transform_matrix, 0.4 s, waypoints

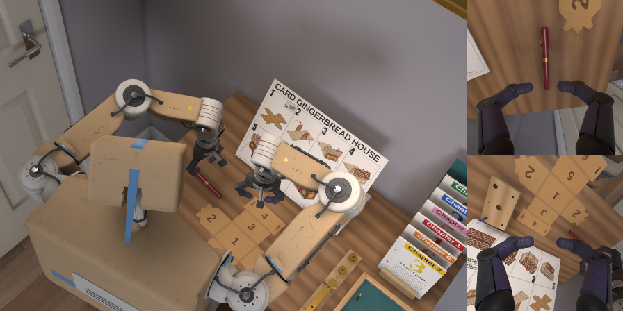R 356 -158 188, 5 4 -100, -30 95 3, 34, tips 0 -25 130, 0 25 130. L 431 53 81, 1 2 -100, -94 33 0, 36, tips 0 26 130, 0 -26 130. Base. Camera -429 -382 1628, 51 20 -84, 47 -88 8
right matrix: -0.953 -0.299 0.045 0.356 -0.297 0.954 0.045 -0.158 -0.057 0.029 -0.998 0.188; gripper: 0.034; thumb: 0.000 -0.025 0.130; index: 0.000 0.025 0.130
left matrix: -0.331 -0.944 0.008 0.431 -0.943 0.331 0.023 0.053 -0.025 0.000 -1.000 0.081; gripper: 0.036; thumb: 0.000 0.026 0.130; index: 0.000 -0.026 0.130
base: 0.000 0.000 0.000

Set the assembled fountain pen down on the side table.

done
